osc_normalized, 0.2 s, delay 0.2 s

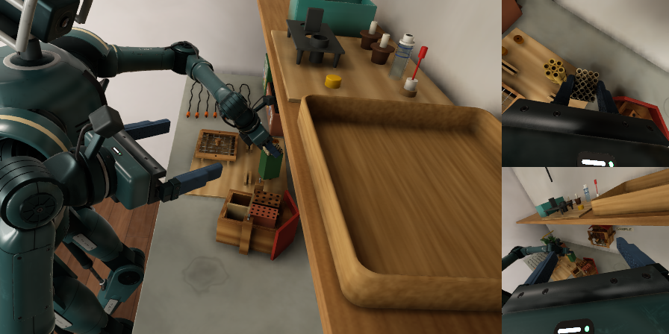R 341 -332 505, 78 62 -13, 61 -79 -7, 110. L 584 161 176, 64 18 -75, 27 -96 0, 41. Base. Camera 352 -792 822, 14 79 -60, 99 -10 11

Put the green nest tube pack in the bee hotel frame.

[0.000, 0.000, 0.000, 0.000, 0.000, 0.000, -1.00, -0.110, -0.173, 0.189, 0.000, 0.003, -0.138, 0.29, 0.000, 0.000, 0.000]
